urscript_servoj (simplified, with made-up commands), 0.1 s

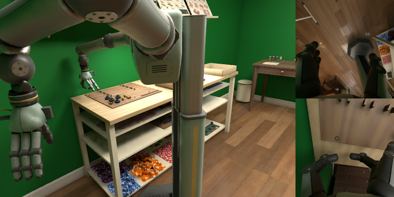R joints 80 65 -96 40 -77 9 -72, 473 -696 72, 1 1 -100, -74 67 0, 26, tips 0 -25 129, 23 102 129, 0 19 130, -23 102 129. L joints 130 66 -133 121 -78 10 -130, 427 368 203, 0 0 -100, 0 -100 0, 126, tips 0 76 145, 23 -74 147, 0 -74 147, -23 -74 147. Torso joints 762. Base. Camera 192 837 503, -12 -93 -34, -99 15 -5
right: servoj([1.3891, 1.1406, -1.6675, 0.6966, -1.3355, 0.1651, -1.2557])
right: rq_move(202)
right: set_thumb([0.000, -0.025, 0.129])
right: set_index([0.023, 0.102, 0.129])
right: set_middle([0.000, 0.019, 0.130])
right: set_ring([-0.023, 0.102, 0.129])
left: servoj([2.2765, 1.1570, -2.3128, 2.1205, -1.3646, 0.1823, -2.2609])
left: rq_move(0)
left: set_thumb([0.000, 0.076, 0.145])
left: set_index([0.023, -0.074, 0.147])
left: set_middle([0.000, -0.074, 0.147])
left: set_ring([-0.023, -0.074, 0.147])
set_torso([0.762])
set_base([0.000, 0.000, 0.0000])

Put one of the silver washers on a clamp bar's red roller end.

right: servoj([1.3931, 1.1054, -1.7027, 0.6013, -1.3282, 0.2001, -1.3518])
right: rq_move(207)
right: set_thumb([0.000, -0.023, 0.128])
right: set_index([0.023, 0.102, 0.130])
right: set_middle([0.000, 0.016, 0.129])
right: set_ring([-0.023, 0.101, 0.130])
set_base([0.000, 0.000, 0.0003])
